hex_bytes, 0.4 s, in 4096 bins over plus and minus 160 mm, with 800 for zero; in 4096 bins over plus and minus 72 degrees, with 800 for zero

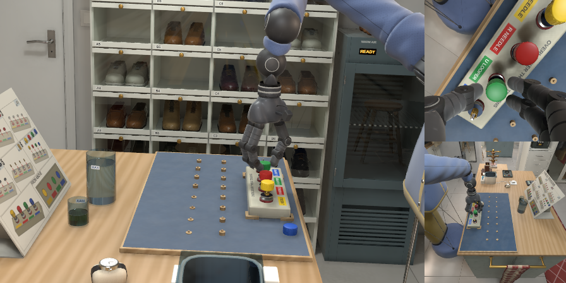R 162 513 1552, 1 100 0, -85 1 -53, 35, tips 0 -30 177, 15 28 178, -15 28 178. Camera 610, 1 29 96, 100 -4 0

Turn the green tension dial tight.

7ED8168028037FD371C37800800800800800800800800800
